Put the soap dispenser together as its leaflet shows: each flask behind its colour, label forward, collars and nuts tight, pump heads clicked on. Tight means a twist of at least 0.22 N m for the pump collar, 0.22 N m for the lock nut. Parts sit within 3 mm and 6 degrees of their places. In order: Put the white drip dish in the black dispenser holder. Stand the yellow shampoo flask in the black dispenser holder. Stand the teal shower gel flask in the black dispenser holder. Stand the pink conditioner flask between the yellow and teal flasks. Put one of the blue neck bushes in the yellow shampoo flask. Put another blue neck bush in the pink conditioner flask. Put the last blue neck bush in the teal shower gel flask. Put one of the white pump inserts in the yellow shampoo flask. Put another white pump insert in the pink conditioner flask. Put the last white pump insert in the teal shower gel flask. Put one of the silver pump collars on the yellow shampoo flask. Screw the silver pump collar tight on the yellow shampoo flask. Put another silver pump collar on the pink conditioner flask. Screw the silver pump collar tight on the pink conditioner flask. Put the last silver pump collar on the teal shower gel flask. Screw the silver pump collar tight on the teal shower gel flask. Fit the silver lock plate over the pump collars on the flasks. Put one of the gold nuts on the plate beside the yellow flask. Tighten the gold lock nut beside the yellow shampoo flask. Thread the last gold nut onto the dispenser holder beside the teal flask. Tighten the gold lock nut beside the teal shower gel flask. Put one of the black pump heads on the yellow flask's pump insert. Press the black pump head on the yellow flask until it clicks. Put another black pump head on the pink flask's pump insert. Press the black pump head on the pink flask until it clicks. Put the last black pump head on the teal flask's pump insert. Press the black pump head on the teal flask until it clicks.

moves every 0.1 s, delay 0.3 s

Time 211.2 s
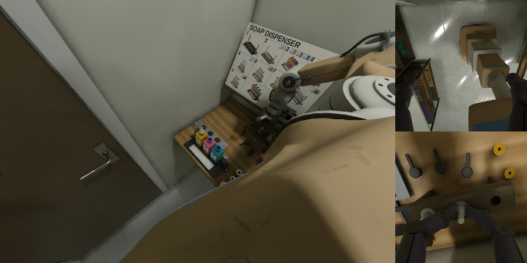C555 R582653357500600500458500591007t500488646i500511646e603542327 L403556254512598486577500564126t500575646i500426647e399483208 E460555

R500464499e495461505 Le499500502
R500457499
R497445500500499499500
R493429503
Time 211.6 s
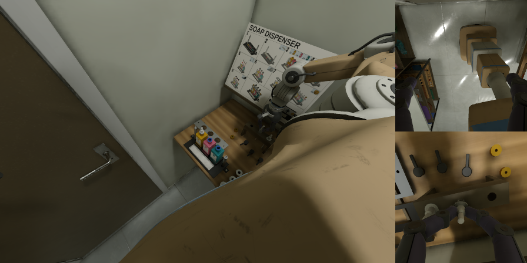C555 R582648357499600500460500591007t500488646i500511646e606541323 L403557254512598486577500564126t500575646i500426647e399484208 E460555

R484425506
R473431506
R459446502499485498500
R453468496498482499500
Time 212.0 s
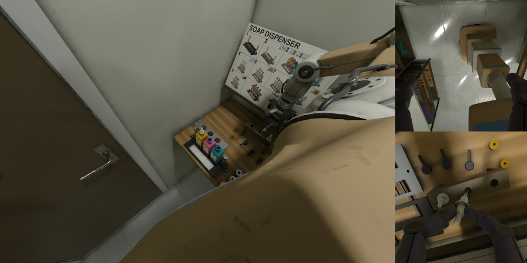C555 R587636355498600501466498594007t500487646i500510646e608527320 L403556254511598486577500564126t500575646i500426647e398484208 E460555

R458483492499482500500
R461489491500482501500e491508511
R459489489500481501500
R458489489500481500500
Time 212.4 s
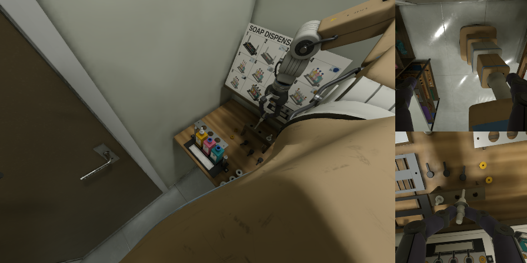C555 R572621356501600500448500586007t500487646i500511646e601515325 L403557254512598486577500564126t500575646i500426647e399484209 E460555

R458489490500481500500
R456491489500481501500
R455493489500481501500
R456493489500482501500
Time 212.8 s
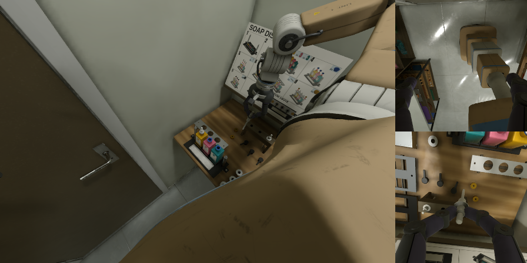C555 R554617352501600501426500567007t500487646i500511646e595517330 L403556254511598486577500564126t500575646i500426647e399483208 E460555

R456494488500481501500
R457496488500481501500
R458498488499481501500
R460501488499482502500
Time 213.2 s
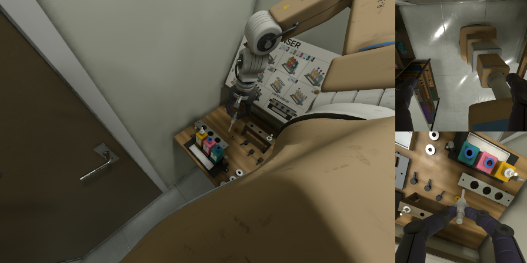C555 R533614347501600501409501541007t500487646i500511646e574508339 L403556254511598486577500564126t500575646i500426647e399483208 E460555

R468506489500485502500
R479510490500489501500
R490508494500493501500t500516493i500480491
hold
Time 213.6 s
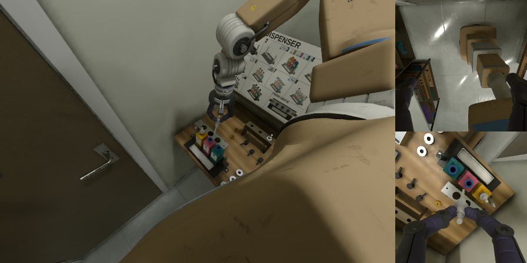C555 R518615343500600500402500518007t500487646i500511646e559506342 L403556254511598486577500564126t500575646i500426647e400483208 E460555

hold
hold
hold
hold
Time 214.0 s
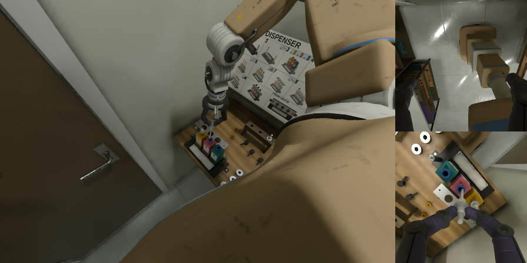C555 R514618341500600500400500509007t500488646i500511646e552508343 L404556254512598486577500564126t500575646i500426647e400483208 E460555

hold
R501499499
hold
R501498499
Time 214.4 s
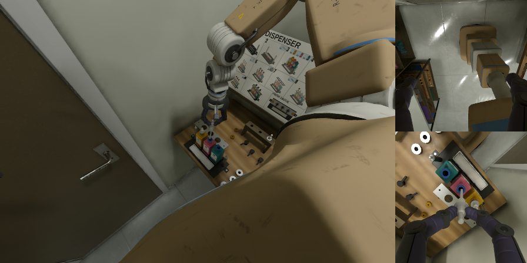C555 R514618341499600500400499509007t500488646i500511647e552508343 L403556254512598486577500564126t500575646i500426647e400483208 E460555

hold
hold
R500504498502500498500
R499511498503500497500e485510504
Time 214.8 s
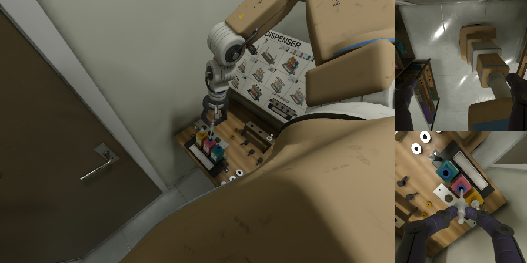C555 R514618341499600500400499509007t500488646i500511647e553508343 L403556254512598486577500564126t500575646i500426647e399483208 E460555

R499517498e490519507
R499522498e493522508
R500526499
R501528498e484517504
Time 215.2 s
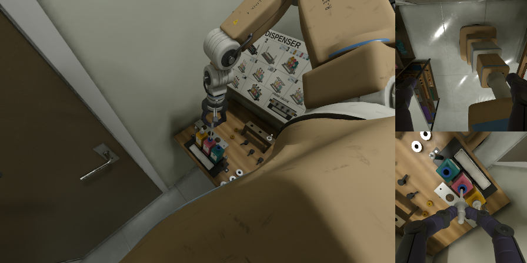C555 R514622341502600502400502509007t500488646i500511647e550509344 L403556254512598486577500564126t500575646i500426647e400483208 E460555

R502523498e482507501
R501511499e487501499
Re494499499
R501498499500500501500
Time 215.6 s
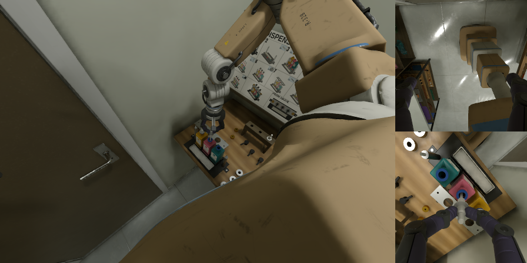C555 R514634341503600502400502509007t500488646i500511647e545518346 L403556254512598486577500564126t500575646i500426647e399483208 E460555

hold
hold
R500499498
hold
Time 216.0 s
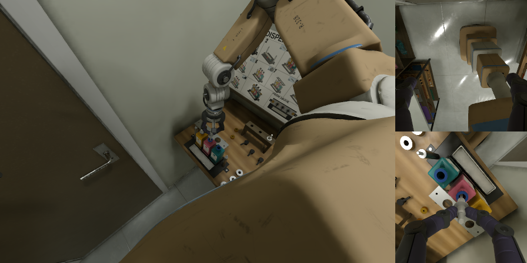C555 R515636341502600502400501509007t500488646i500511647e542518346 L404556254512598486577500564126t500575646i500426647e400483208 E460555

L500500498
R500500499
L501501498
R501501499e498502499 L501502498e502503503
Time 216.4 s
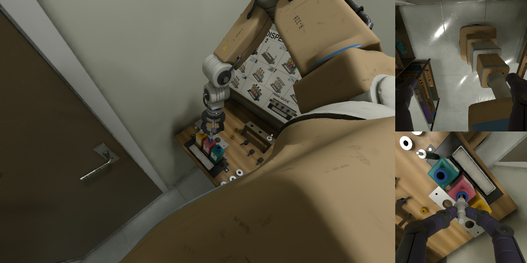C555 R514636341501600502400501509007t500488646i500511647e542518346 L403556254512598486577500564126t500575646i500426647e400483208 E460555

R501501499e498503499 L501502498e502504503
R500501498e499504500 L501502498e502504503
R500501498 L501502498e501503503
R501503499 L500503498e501504503
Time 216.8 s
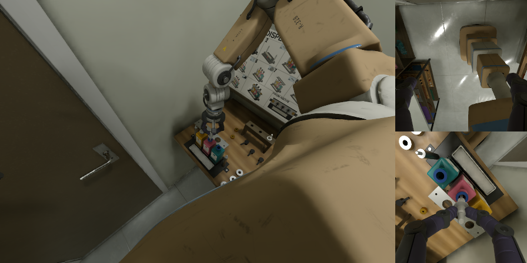C555 R515636341502600502400501509007t500488646i500511647e542518346 L404556254512598486577500564126t500575646i500426647e400483208 E460555

R501503499 L500503498e501505503
R500503499 L500503498e501505503
R500503499 L501503498e501505503
R500503498 L501504498e500506503
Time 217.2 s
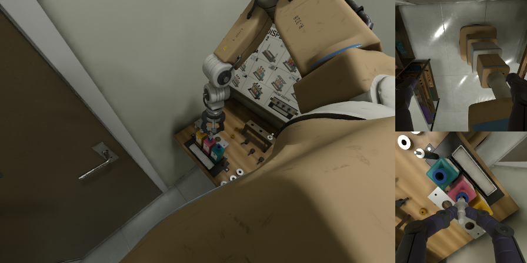C555 R515636341502600502400501509007t500488646i500511647e542518346 L403556254512598486577500564126t500575646i500426647e400483208 E460555

R501503498 L501505498e500506503
R500503499 L501505498e501505503
R500504499 L500504498e501506503
R500504499 L500504498e501506503
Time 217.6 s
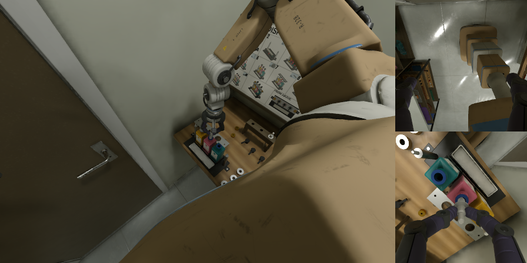C555 R514636341502600502400501509007t500488646i500511647e542518346 L403556254512598486577500564126t500575646i500426647e400483208 E460555

R501504498 L501504499e501506503
R501503498 L501504498e501505503
R500503499 L501504498e500505503
R500503499 L501504498e500505503
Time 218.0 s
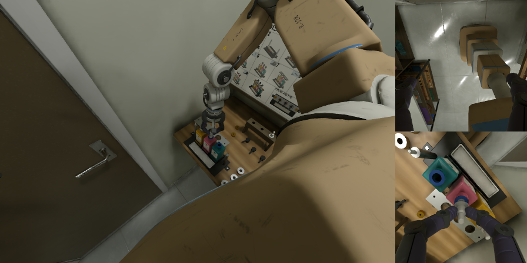C555 R514636341502600502400501509007t500488646i500511647e542518346 L403556254512598486577500564126t500575646i500426647e400483208 E460555

R500503499 L500504498e501505503
R500503499 L500503498e501505503
R501502499 L501503498e501505503
R501502498 L501503498
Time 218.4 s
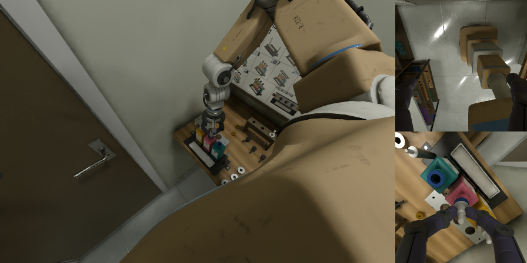C555 R514636341502600502400501509007t500488646i500511647e542518346 L404556254512598486577500564126t500575646i500426647e400483208 E460555

R500502498 L500502498
R500501499 L500502499
R500501499e499503500 Le502504503
L501501498
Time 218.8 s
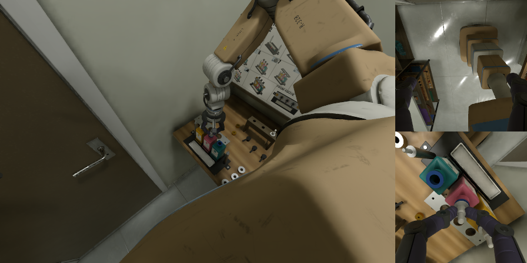C555 R515636341502600502400501509007t500488646i500511647e542518346 L404556254512598486577500564126t500575646i500426647e400483208 E460555

hold
L500498499
L500499499
hold
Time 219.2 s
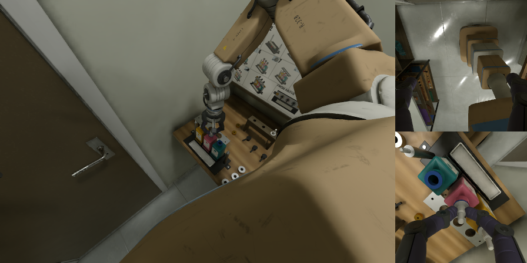C555 R514635341502600502400501509007t500488646i500512647e542518346 L404556254512598486577500564126t500575646i500426647e400483208 E460555

hold
hold
Rt500508496i500488495
Rt500501500i500499500
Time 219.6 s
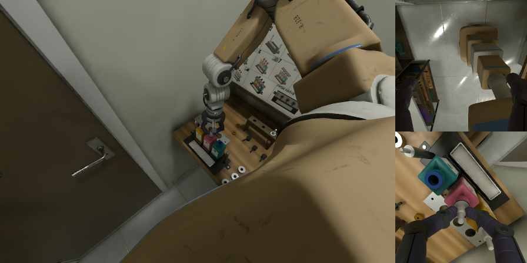C555 R514636341502600502400501509007t500488646i500512647e542518346 L403556254512598486577500564126t500575646i500426647e400483208 E460555

Rt500498500i500502500
Rt500496500i500504500
Rt500493500i500507500
Rt500493500i500507500
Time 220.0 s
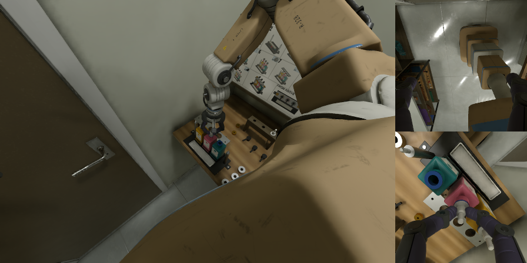C555 R514636341501600502400501509009t500487646i500512647e542518346 L403556254512598486577500564126t500575646i500426647e400483208 E460555

Rt500496500i500505500
Rt500499500i500502500
R500498499
R500496499
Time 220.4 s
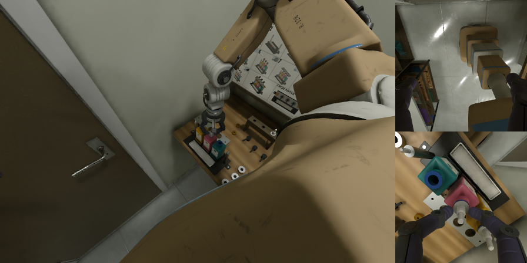C555 R514636341501600502400501509023t500480646i500519647e542518346 L403556254512598486577500564126t500575646i500426647e400483208 E460555

R500495499e504501501
hold
hold
hold
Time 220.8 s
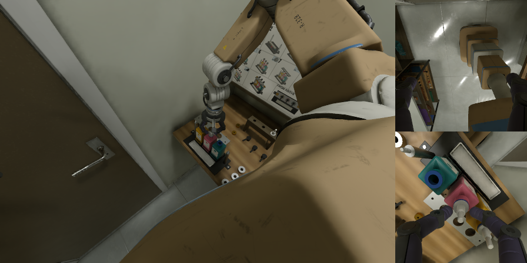C555 R514635341502600502400501509024t500480646i500520647e542518346 L403556254512598486577500564126t500575646i500426647e400483208 E460555

hold
R501494498e499496500 L501495498e501496503
R501487498e499489500 L501487498e501488502
R500479499e499481500 L501479498e501481503
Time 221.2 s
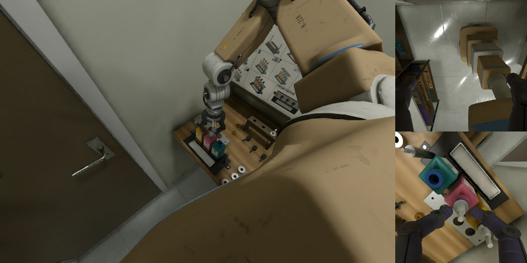C555 R514635341501600502400501509024t500480646i500520647e543518346 L403556254512598486577500564126t500575646i500426647e400483208 E460555

R500474499e499476499 L500474498e503478503
R500473499e499476499 L500474498e504477504
R500476498e499478499 L501477498e502479503
R500478499e498480500 L501478499e501480503
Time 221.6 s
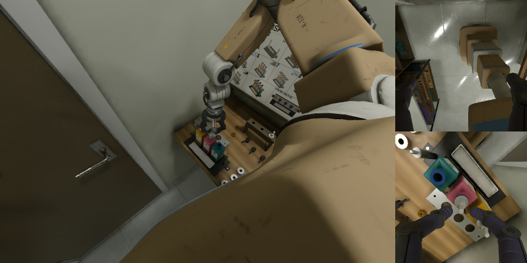C555 R514634341501600502400501509024t500480646i500520647e544518346 L403555254512598486577500564126t500575646i500426647e400483208 E460555

R500480499e498481500 L500480499e499481503
R500484499e496485501 L500485498e496484503
Le497492502
hold
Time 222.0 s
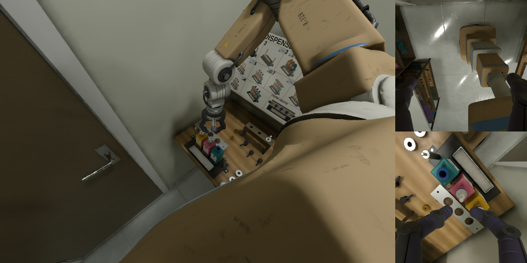C555 R514634341502600502400501509024t500480646i500520647e544517346 L403555254512598486577500564126t500575646i500426647e401483208 E460555

R501499498
hold
hold
R512504503500505500500e505501501
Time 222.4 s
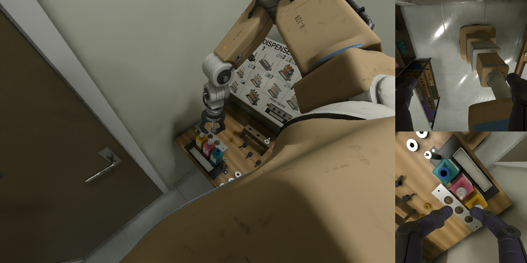C555 R514635341502600502400501509024t500480646i500520647e543519346 L403556254512598486577500564126t500575646i500426647e400484208 E460555

R525510508500510500500e515505503
R538512510500514501500e530508504
R547513510500517501500
R553511509500519501500
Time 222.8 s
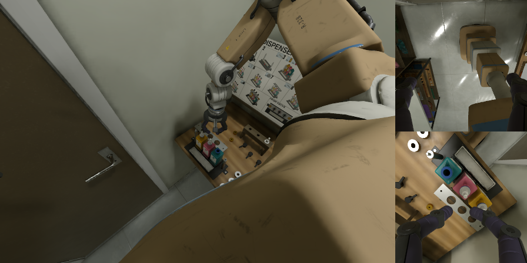C555 R518637343502600502401501514024t500480646i500520647e544519347 L403556254512598486577500564126t500575646i500426647e400483208 E460555

R554508507500519501500
R553504505500519500500
R553503504500518500500
R553501502501518500500
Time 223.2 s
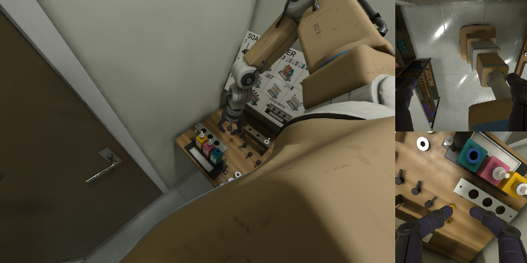C555 R541643347500600501410500543024t500480646i500520647e568524346 L403557254512598486577500564126t500575646i500426647e399484208 E460555

R554500500501519500500e545504476
R554501498500518500500e533498478
R553501497499516499500e518492485
R552502495499510499500e509491491
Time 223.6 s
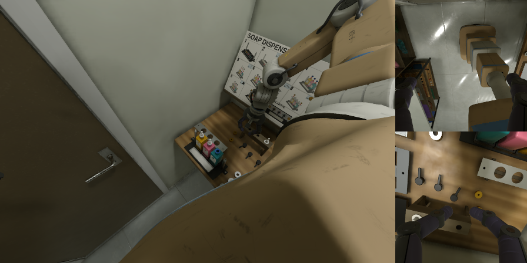C555 R561645349500600501423499563024t500480646i500520647e586526339 L403557254512598486577500564126t500575646i500426647e399484208 E460555

R547504494e505494495
R533507493
R518509493
R507506495
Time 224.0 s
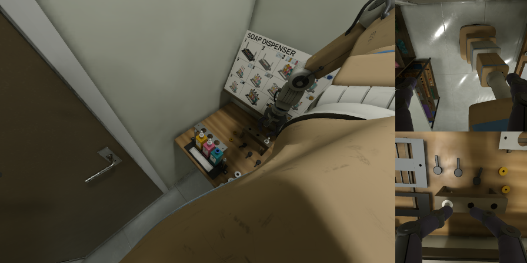C555 R584646348500600500436500577024t500480646i500520647e595523332 L403556254512598486577500564126t500575646i500426647e399484209 E460555

hold
hold
hold
hold
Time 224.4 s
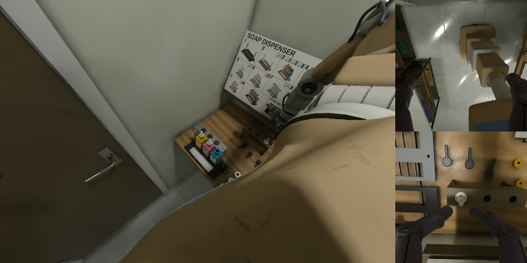C555 R591650347500600500436500577024t500480646i500520647e597525331 L403556254512598486577500564126t500575646i500426647e399484208 E460555

hold
hold
R500498498
hold
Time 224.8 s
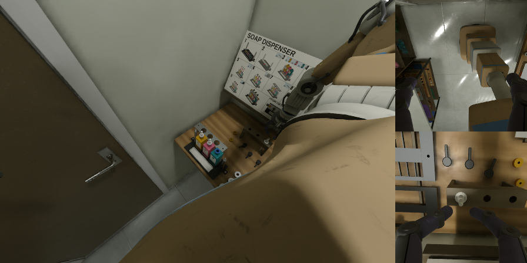C555 R591650347500600500436500577024t500480646i500520647e597525331 L403556254512598486577500564126t500575646i500426647e399484208 E460555

hold
R500508498
R500517498
R500520498
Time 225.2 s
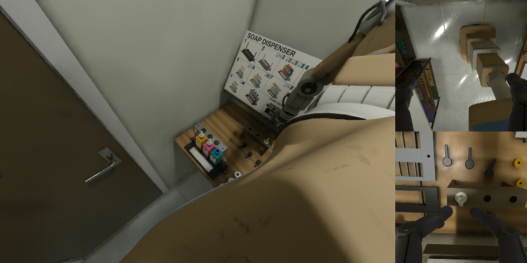C555 R591649347500600500436500577024t500480646i500520647e597525331 L403556254512598486577500564126t500575646i500426647e399484208 E460555

R500517499501500500500
R500515498
R500511498
R499505498
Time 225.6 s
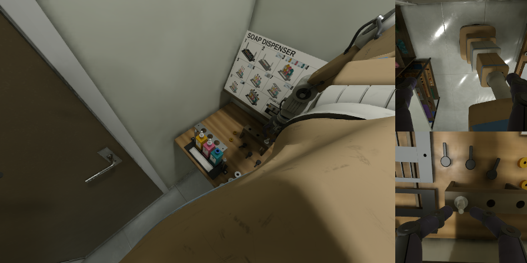C555 R590658347500600500436500577024t500480646i500520647e601535329 L403556254512598486577500564126t500575646i500426647e399484208 E460555

hold
hold
hold
Rt500505500i500494500
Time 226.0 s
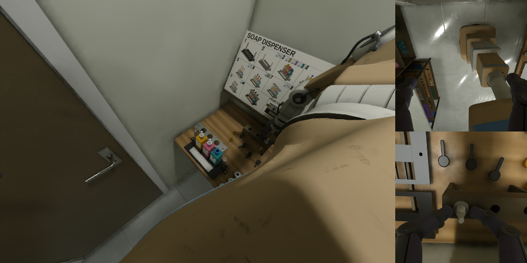C555 R590661347500600500436500577024t500480646i500520647e603540327 L403556254512598486577500564126t500575646i500426647e399484208 E460555

hold
Rt500505500i500494500
Rt500505500i500494500
Rt500505500i500494500
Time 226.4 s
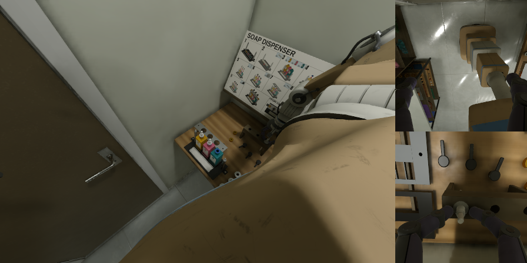C555 R590661347500600500436500577020t500482646i500518647e603540327 L403556254512598486577500564126t500575646i500426647e399484208 E460555

Rt500505500i500494500
Rt500505497i500491496
Rt500510494i500483491
Rt500515492i500477487
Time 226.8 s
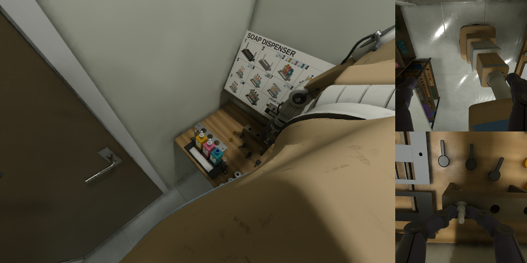C555 R590661347500600500436500577010t500487647i500513648e603540327 L403556254512598486577500564126t500575646i500426647e399484209 E460555

hold
R500491499i500479489
R500479498i500479490
R500467498t500511496i500486494
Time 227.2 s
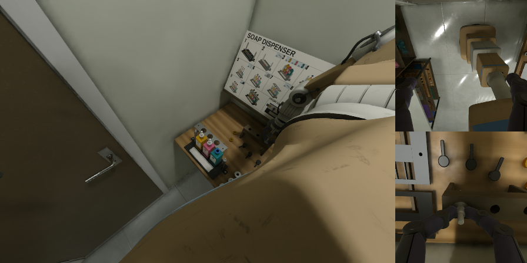C555 R590661347500600500436500577007t500487645i500511646e603540327 L403556254512598486577500564126t500575646i500426647e399484208 E460555

R500459498t500509497i500488495
R500457498t500511496i500485494
R500456498t500512495i500483492
R497461497t500514494i500480491e484463497
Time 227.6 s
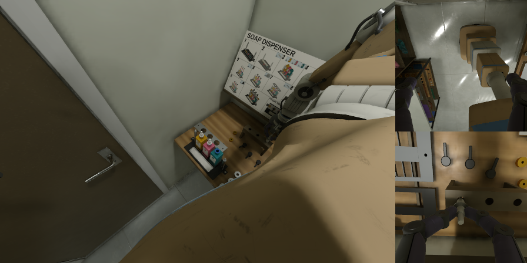C555 R590652347500600501436500577008t500487646i500511646e599530330 L403556254512598486577500564126t500575646i500426647e399484208 E460555

R492469495t500515493i500478489e486472497
R486476494e488478497
R481481493
R484486494t500510496i500484493
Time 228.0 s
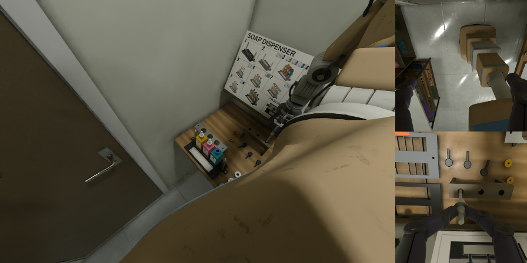C555 R589634346500600501436500577007t500488646i500511647e591511331 L403556254512598486577500564126t500575646i500426647e399484209 E460555

R493493496t500506498i500490496
hold
hold
Rt500507497
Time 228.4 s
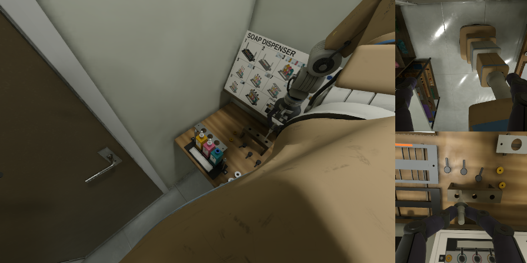C555 R583628344500600501436500577007t500488646i500511647e587503329 L403556254512598486577500564126t500575646i500426647e399484209 E460555

R493499497
R480499493
R467499490500497500500
R458498488500492500500e485503511
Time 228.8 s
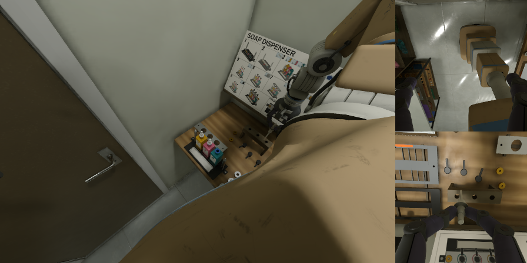C555 R582628344500600501436500577008t500487646i500512647e587503329 L403556254512598486577500564126t500575646i500426647e399484208 E460555

R452498487500489501500e478503514
R450496489500487501500
R450494490500486500500
R450492491499486500500
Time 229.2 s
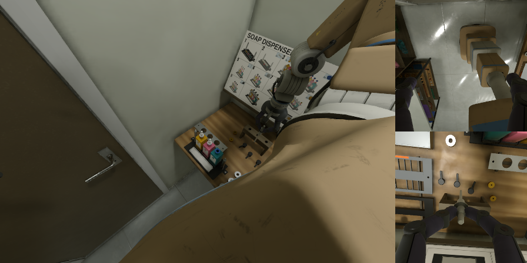C555 R567628340500600500430500572008t500487646i500512647e583503332 L403556254512598486577500564126t500575646i500426647e399484209 E460555

R449491492499486501500e469504511
R450490494500487501500t500508497i500489495e478508510
R454491493500488501500t500507497i500490496e477509509
R460495490500489501500e477511509
